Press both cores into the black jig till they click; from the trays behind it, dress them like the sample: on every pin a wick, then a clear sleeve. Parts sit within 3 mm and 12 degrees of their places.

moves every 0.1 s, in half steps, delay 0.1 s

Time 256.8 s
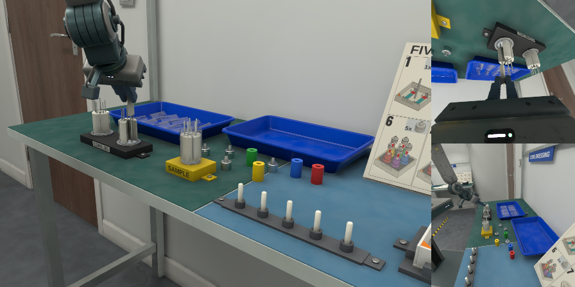C518 R453547458509569571401498514011e426423400

R501520498
hold
hold
hold
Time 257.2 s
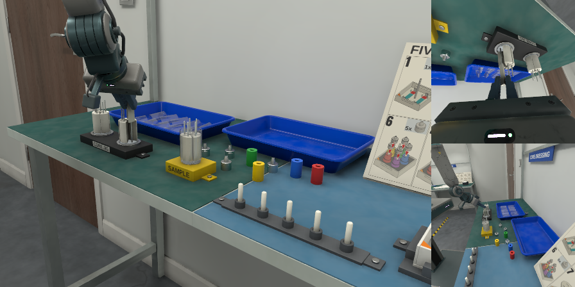C518 R453549458509569571401498514011e428424401

R503500500500502500503
hold
R503500500498502499506
R501500498
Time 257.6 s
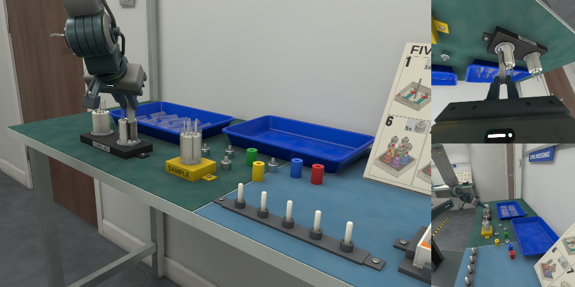C518 R453550457510570571401498515017e428424401

R498500499500500500506
hold
R500498500
R499486502
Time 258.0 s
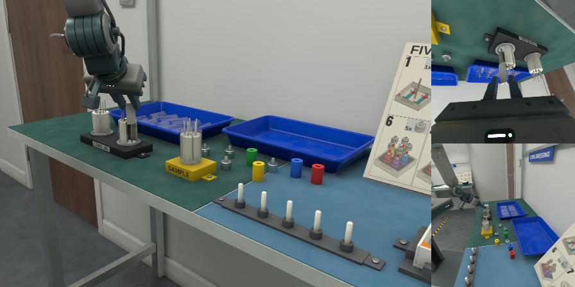C518 R453550457510570571401498515023e428424401

R499472502498498499500
R500464503495488489500
R504464505489474477500
R506470512484454461500
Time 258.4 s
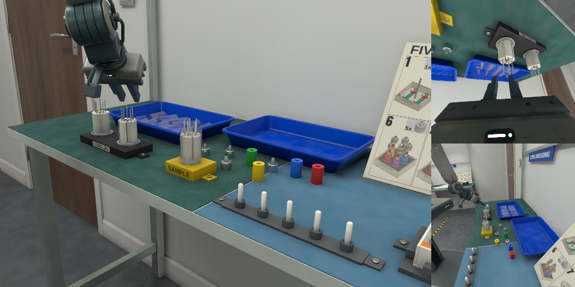C518 R453543458509572569400506507023e422420398

R509476519478438449510
R511484525475428442500
R512490531473424441500
R515496533475420442500
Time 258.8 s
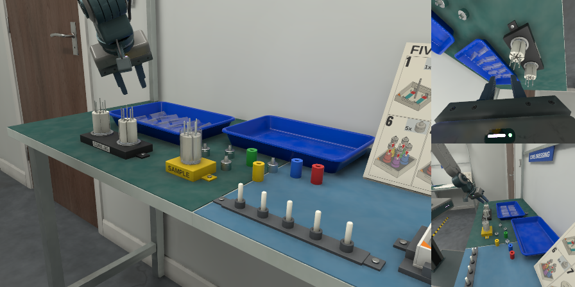C518 R456540463506580559419538457033e417417400

R517500535474418444500
R517506537475418445500
R517510542476418448500
R519516546476416448500
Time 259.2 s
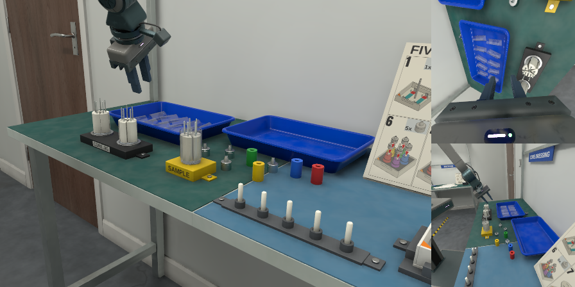C518 R460541472508588546484547413033e415419407

R524520549475418445500
R527532554476422441500
R528542560477426439500
R529558566480442439500
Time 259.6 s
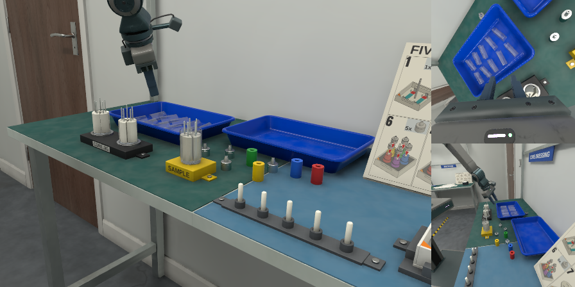C518 R465546482519590538543527414033e414426420

R527570562485460442500
R520576547491478454500
R513572529496490468500
R509556511501498481500
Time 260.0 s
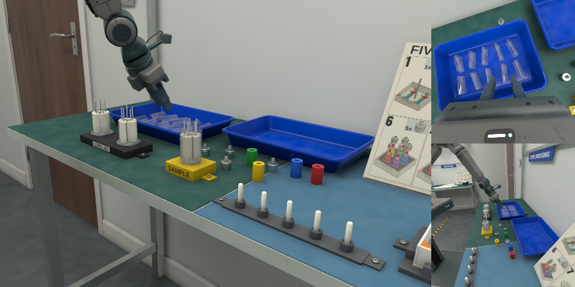C518 R470561492541584537565502424033e415438433

R502538504501502491500
R501518498
R498506499
hold
